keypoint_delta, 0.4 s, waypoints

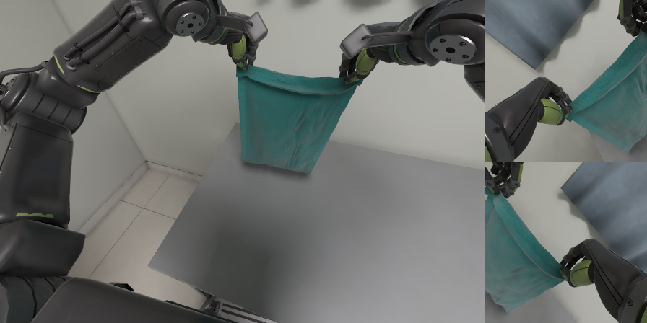R 229 156 392, 11 89 45, -6 -44 89, 0, tips 16 45 121, 21 60 126, 4 59 125, -13 54 121, -27 56 109. L 6 152 461, 11 89 44, -50 43 -75, 0, tips 16 -44 122, 21 -60 126, 3 -57 125, -13 -51 122, -28 -53 109. Base. Head 13 47. Camera 1324, 0 73 68, 100 0 0

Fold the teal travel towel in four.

R500490501t502518491i499485494m501493497r500500500l500500500 L500490501t502480491i499517494m501509496r500500500l500500500
